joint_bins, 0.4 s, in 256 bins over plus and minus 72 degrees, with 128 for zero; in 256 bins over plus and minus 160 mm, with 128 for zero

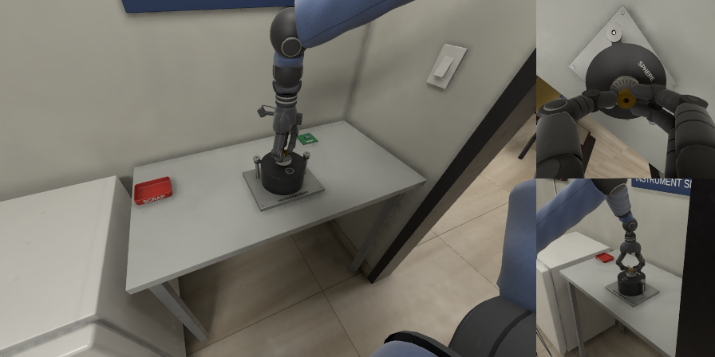R joints 136 31 -138 116 -56 26 -159, 697 -211 134, 0 -1 -100, 81 -58 0, 19, tips 0 -23 158, 15 17 160, -15 18 160. Torso joints 587. Base. Head -13 43. Camera 137 -25 568, 71 -17 -68, -23 -97 0

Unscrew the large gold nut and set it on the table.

127 130 133 127 123 128 126 6 128 128 128 128 128 128 128 128 128 128 128 128 128 128 128
